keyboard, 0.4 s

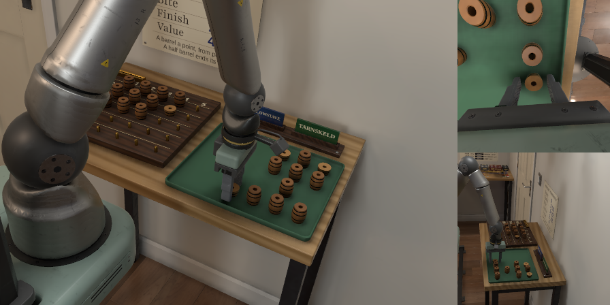R 67 645 756, 0 100 0, -40 0 -92, 46. Base. Camera 1526, 6 59 81, 100 -9 0

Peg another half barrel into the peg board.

> x40
